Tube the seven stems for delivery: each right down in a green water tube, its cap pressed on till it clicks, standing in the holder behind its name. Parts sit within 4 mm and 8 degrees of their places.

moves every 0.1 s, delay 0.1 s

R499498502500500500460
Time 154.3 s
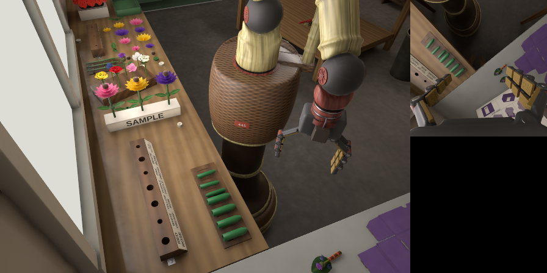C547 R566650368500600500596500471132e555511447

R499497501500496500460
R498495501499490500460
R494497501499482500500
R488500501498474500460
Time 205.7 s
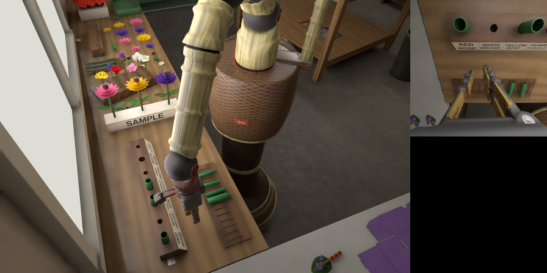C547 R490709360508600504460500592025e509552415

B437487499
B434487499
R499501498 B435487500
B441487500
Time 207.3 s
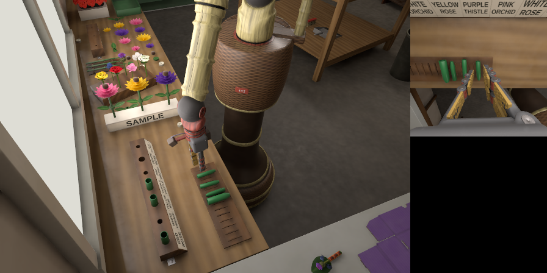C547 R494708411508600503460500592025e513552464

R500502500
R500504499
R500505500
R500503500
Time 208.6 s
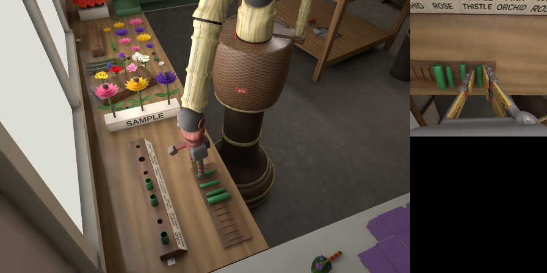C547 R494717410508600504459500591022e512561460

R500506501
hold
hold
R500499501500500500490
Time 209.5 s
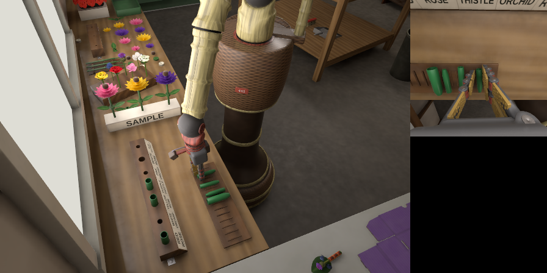C547 R494723410508600504460500591020e511565458

hold
hold
R500498501500500500495
hold
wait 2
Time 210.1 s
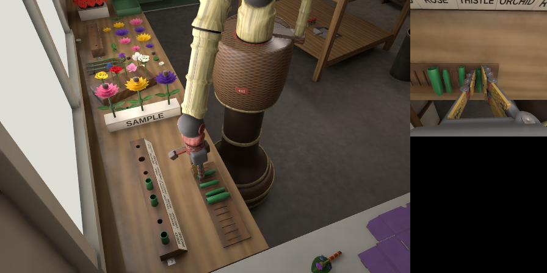C547 R494723410508600504460500591015e511565458

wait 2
R500488501499500501500
R500478501499500502500
R499471497496499508500
R497473494494498514500
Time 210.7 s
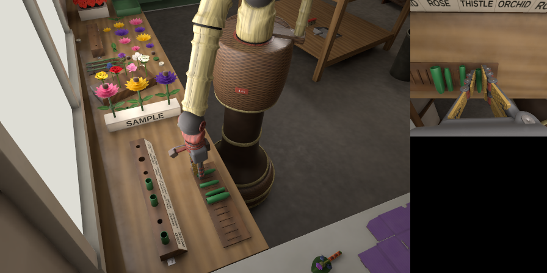C547 R494719410507600503460500592015e512561460

R494474485492497519500
R491475477491497521500
R489476472490498522500
R486477468489498522500
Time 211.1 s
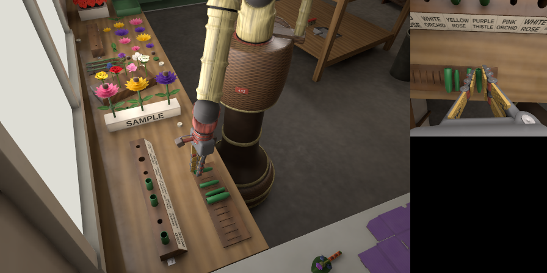C547 R492709405485599493457500590015e521552462

R484478466489497522500
R481480463488496524500
R478481461486495526500
R476483460484493528500
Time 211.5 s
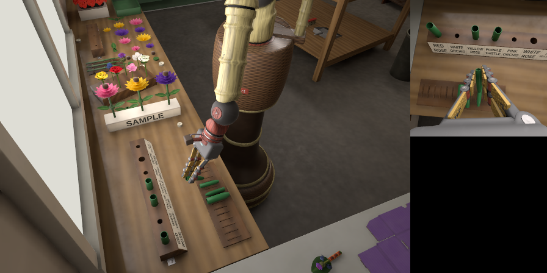C547 R486701391458588478453499588015e530554465

R475485460482492529500
R474490462480491529500
R475494466480490528500
R477498471480489526500
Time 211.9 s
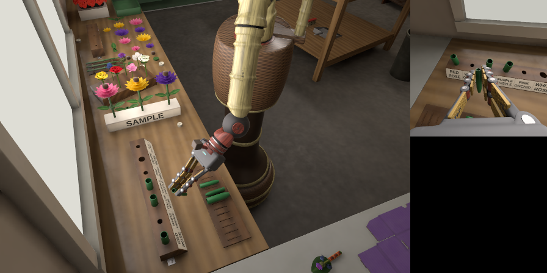C547 R476696375433560456445499584015e535570466

R481501478482490522500
R484503484484492518500
R487503489487494515500
R489504493490496511500
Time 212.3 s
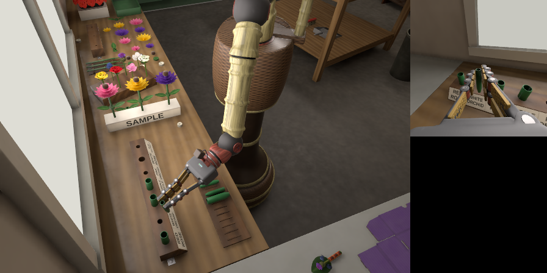C547 R469697365427529439436500577015e533592466

R492502495493497508500
R495501498495498505500
R497500500
R499499502499500501500
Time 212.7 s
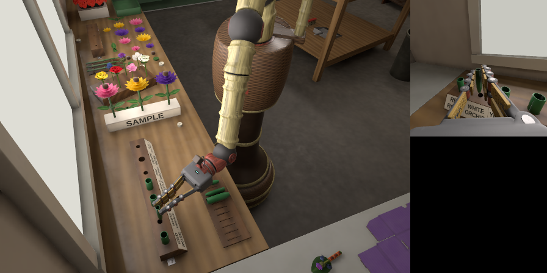C547 R465698361427510432432500573015e531603465

hold
hold
R499499501
hold
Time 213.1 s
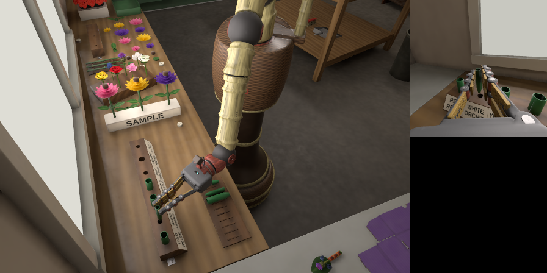C547 R465699362427509432432500573015e530604465

R499500502
R499504502
R498509503
R498507502
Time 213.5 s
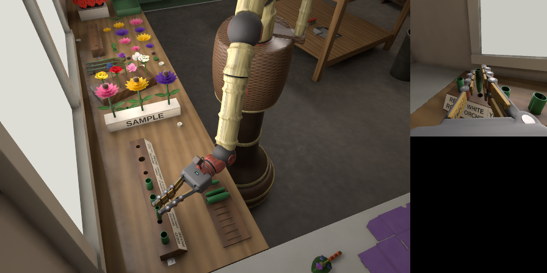C547 R465699362427509432432500573015e530605465

hold
hold
R500498502
hold
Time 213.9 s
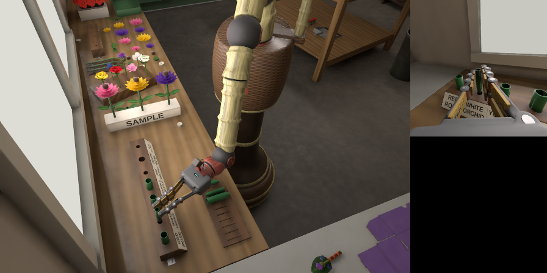C547 R465702362427509432432500573015e530607464

hold
hold
R499498501
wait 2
R499499502
R499505502
R499512502
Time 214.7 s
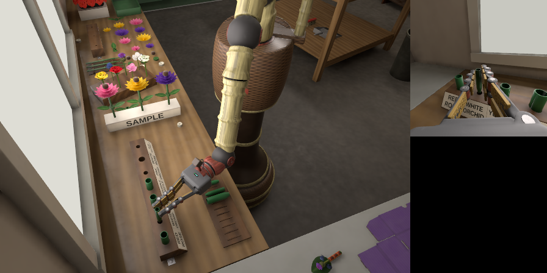C547 R465702362427509432432500573015e530607464

R500515502
R500514501
R500516501
R500517502
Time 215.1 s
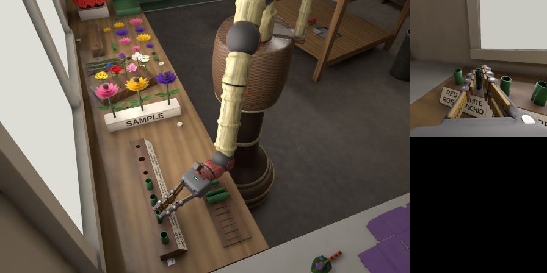C547 R465707362427509432432500573015e530613464

R500511502
R500504502
hold
hold
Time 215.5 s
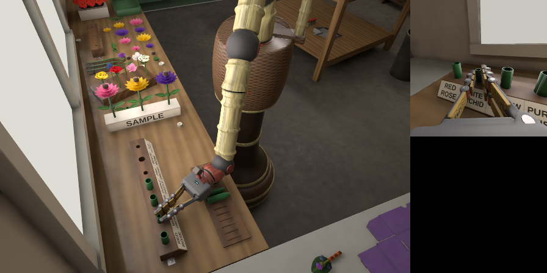C547 R465713362427508432432500573015e530618463

R499498501500500500512
hold
hold
hold
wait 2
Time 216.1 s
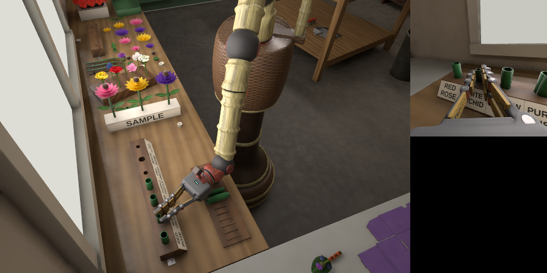C547 R465713362427509432432500573017e530618463

hold
hold
R503495505
R509490510
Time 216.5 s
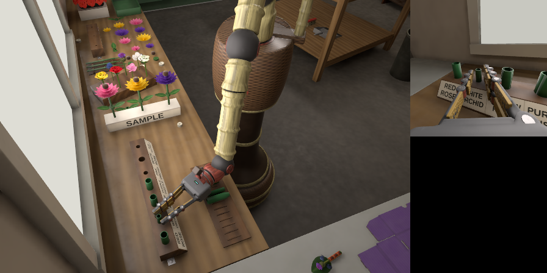C547 R465713362427509432432500573027e530618463

R513486513501501498500
R514485514504502495500
R515485513509504490506
R519487513514507484500
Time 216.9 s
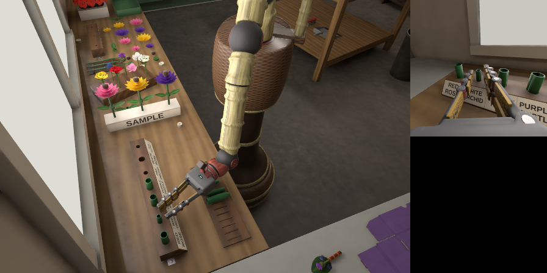C547 R469709366427512433432500574027e532610464

R523488513517510478500
R528491513519512475500
R531494513519512474500
R533497513518511473500
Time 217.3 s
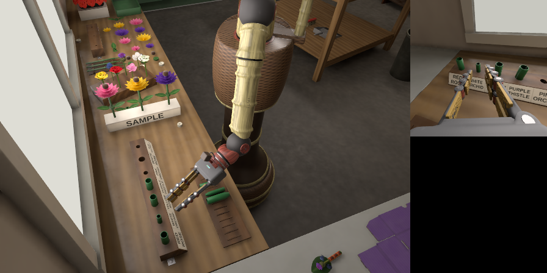C547 R478705371427544448442500581033e538586464

R531499513516509473500
R528500512515508473500
R526500512513506475500
R523500510512505476500
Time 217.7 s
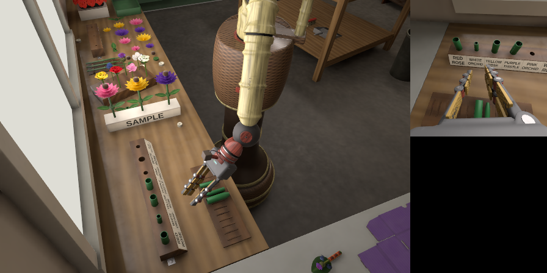C547 R490705376443577470453500588033e539568460

R521502511511504477500
R518503510511503477500
R516504510511503477500
R514503509510503476500
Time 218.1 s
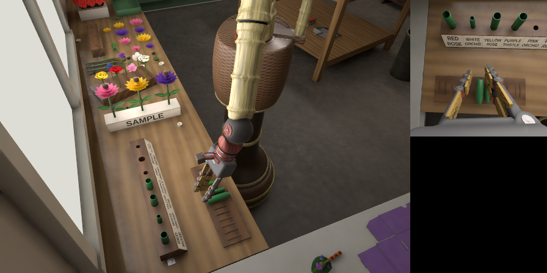C547 R499706380468594486458499591033e534560456

R513503507509502476500
R509503506509502477500
R506503504507502481500
R503503502506502484500
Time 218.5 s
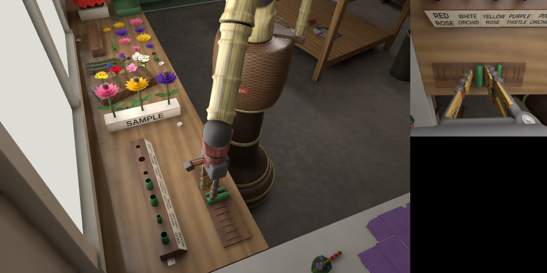C547 R504708382498600500461499592033e525563454

R501502501504502488500
R500501502502501492500
R500499502501501496500
R500498502500500498500
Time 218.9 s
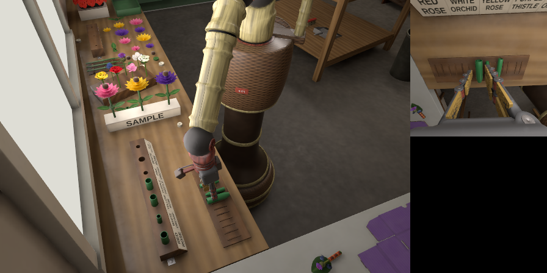C547 R505710383514599506464499593033e519569452

hold
hold
hold
R510502504500500500467
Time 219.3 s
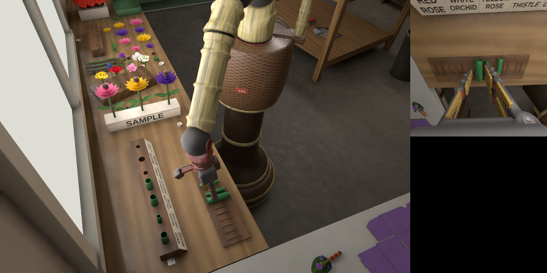C547 R504709383516598506464500593033e519570452

R520505507
R528508510
R527509509
R520512507
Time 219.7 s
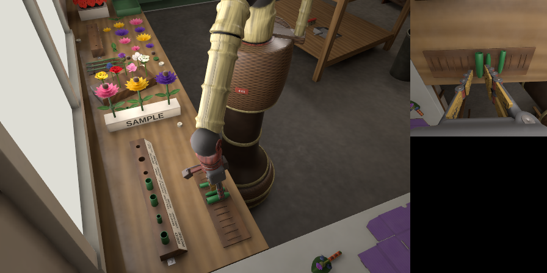C547 R511712385516598506464500593031e522569452

R510514504
R502510502
hold
hold
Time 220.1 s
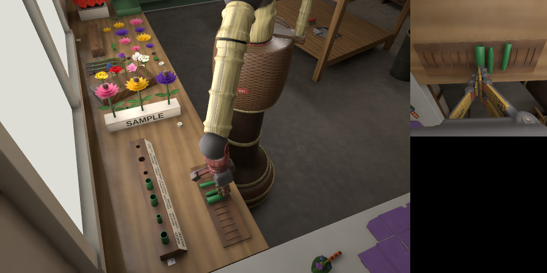C547 R516718386516598506464500593000e525571451

hold
hold
hold
hold
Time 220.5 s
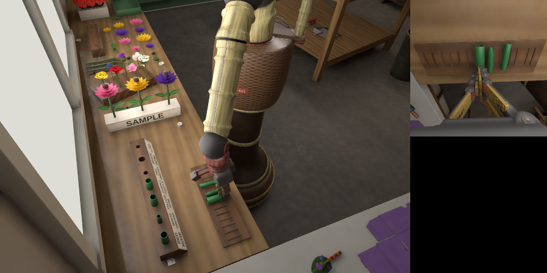C547 R517717386516598506464500593000e525571451

R499499501
hold
R500500501
R500500501
R500500502
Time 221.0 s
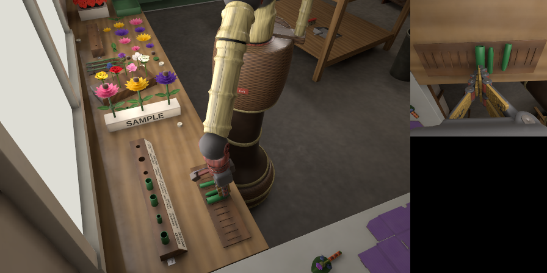C547 R516718386516598506464500593000e525571451

R500500502
R500500500
R501500497
R502500495
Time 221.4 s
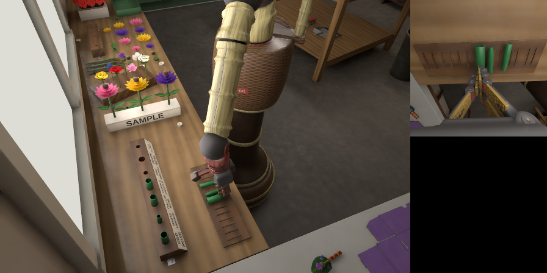C547 R517718386516599506464500593000e525572450

R502500495
R502500495
R502499496500501500500
R502499496
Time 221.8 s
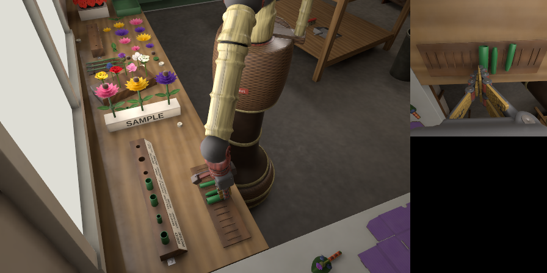C547 R517718384516598507463500593000e525573450

R502498497
R501498499
R500498500
hold
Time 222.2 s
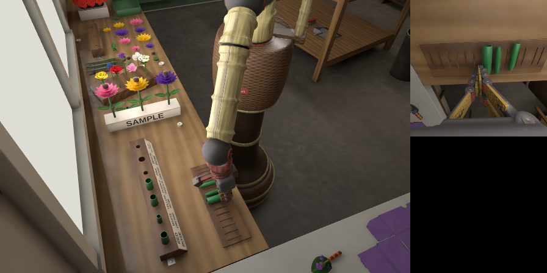C547 R518718382516599507464500593000e526574449

hold
hold
R497491502
R492484501500500500533
R481480500
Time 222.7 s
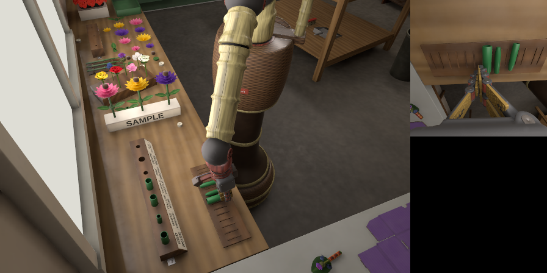C547 R518717382516599506464500593000e526574449

R472483500
R470485500
R474487500
R485491500499499500500
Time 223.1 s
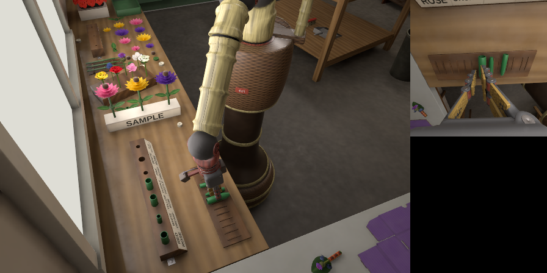C547 R508711381516598506464500593016e521571451

hold
hold
hold
hold
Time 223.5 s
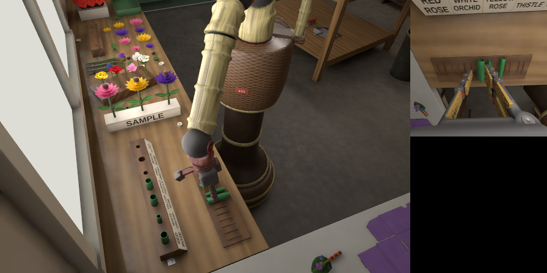C547 R505710381516599506464500593033e519571452

R509502506500500500467
R519505510
R527508513
R527509512500501500500
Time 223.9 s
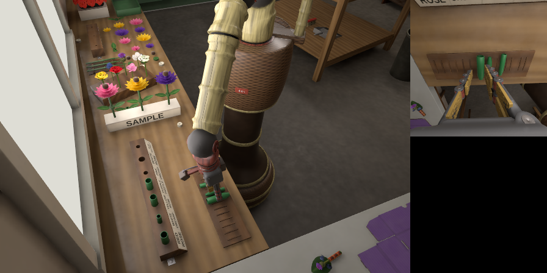C547 R510711383516599506464500593033e521570452

R520513510
R510514506
R502510502
hold
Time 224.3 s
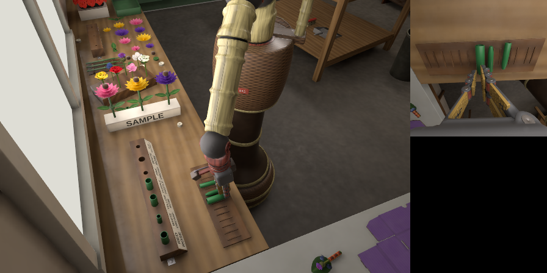C547 R517716386516599506464500593010e525570451

hold
hold
hold
hold
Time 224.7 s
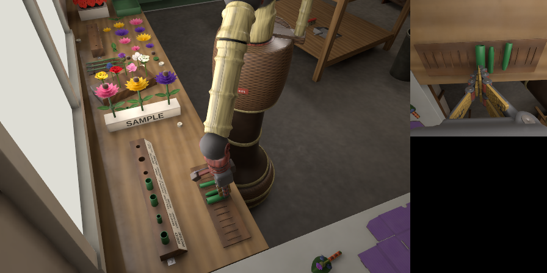C547 R517717386516598506464500593000e525571451

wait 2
R499499502
R500500502
R500500502
R500500502
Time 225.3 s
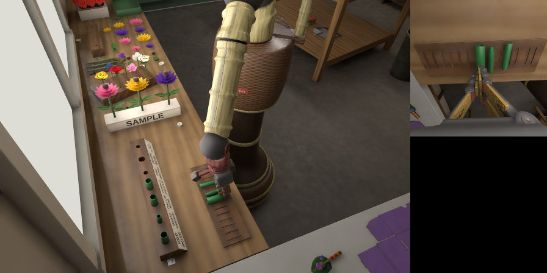C547 R517718386516598506464500593000e525571451

R500500501
R500500500
R501500498
R502500496
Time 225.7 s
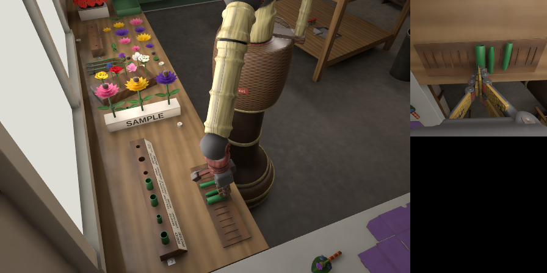C547 R517718386516599506464500593000e525572450

R502500494
R502500494
R502500495
R502500496
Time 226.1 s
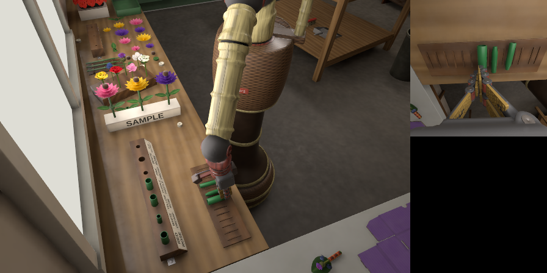C547 R518717383516599506464500593000e526573450

R501500497
hold
R500499501
hold
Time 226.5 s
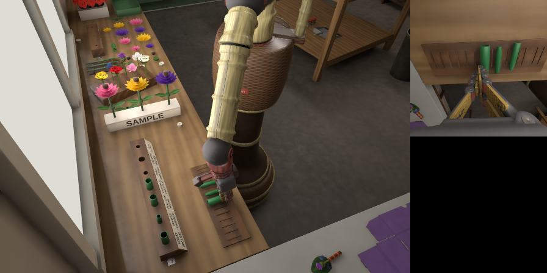C547 R519718381516599506464500593000e526574449

hold
hold
R496491501
R492484501500500500533
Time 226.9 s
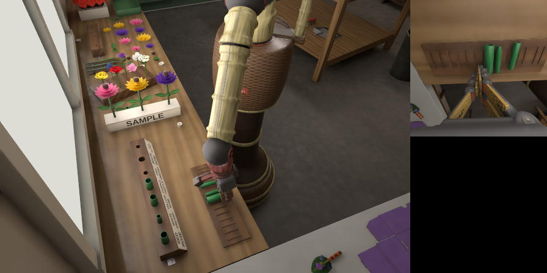C547 R519718382516598506464500593000e526574449

R481480500
R472483501
R469486500
R474489500
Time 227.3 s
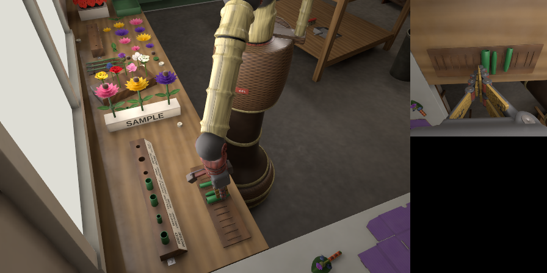C547 R512712381516599506464500593000e523571451

R485493500
hold
hold
hold
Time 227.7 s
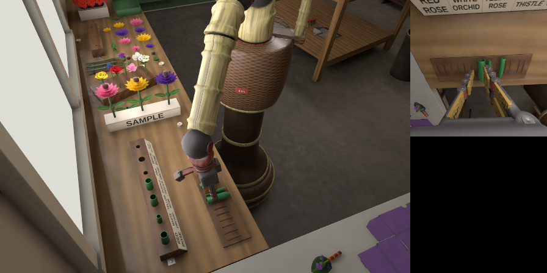C547 R505710381516598506464500593029e519571452

hold
hold
hold
R498508505500500500494
R496518508
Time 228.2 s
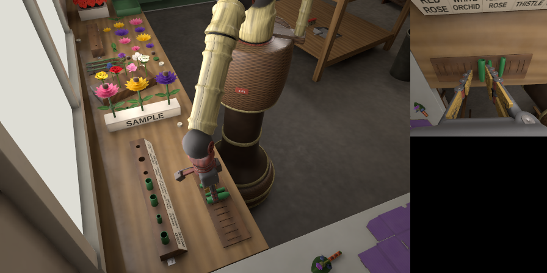C547 R505710381516598506464500593033e519571452

R496524509
R497519504
R499511503
R500503502499500500500
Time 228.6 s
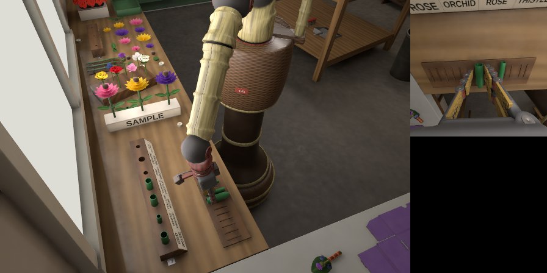C547 R504718383516598507464499593028e518576451

hold
hold
hold
hold
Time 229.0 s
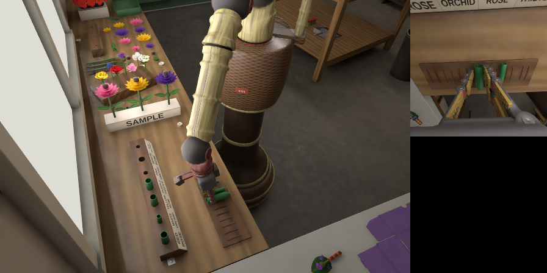C547 R504719383516598506464500593027e518577451

hold
R500499501
R501499500
R502499499
R502499498
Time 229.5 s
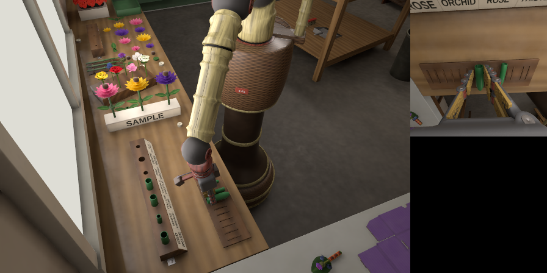C547 R504719383516598506464500593027e518577451

R501501499
R500502500
R500504501
R500504500
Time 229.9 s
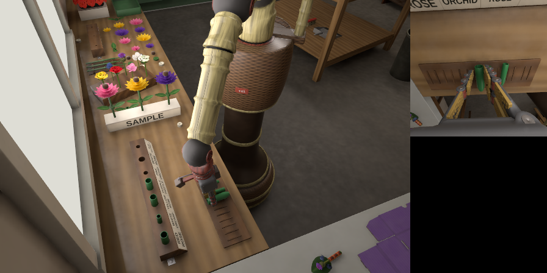C547 R505720382516598506464500593027e518578450

R500503501
hold
hold
hold
R499499502500500500492
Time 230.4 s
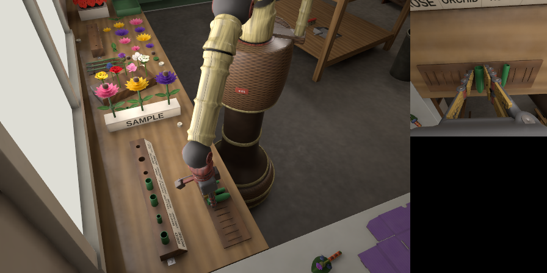C547 R505722382516598506464500593027e518580450

R499499503
hold
hold
hold
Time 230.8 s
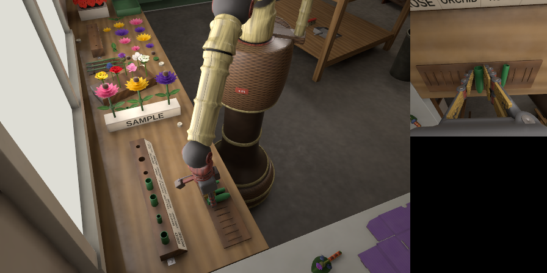C547 R505722382516598506464500593025e518580450

hold
hold
R500498501500500500495
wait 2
R500488502
R499479502499500501500
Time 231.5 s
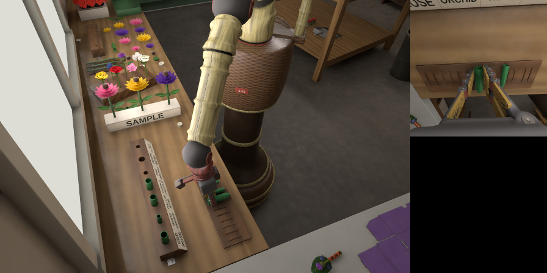C547 R505722382516598506464500593023e518580450

R497472503497501507500
R493475507496502514500
R484473513493504522500
R474471520492506526500
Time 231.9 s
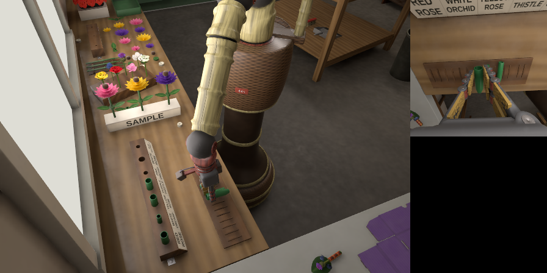C547 R504715383511599504465500594023e521569453

R467472526492507527500
R463476528493506526500
R460480530494505526500
R458483531494505526500
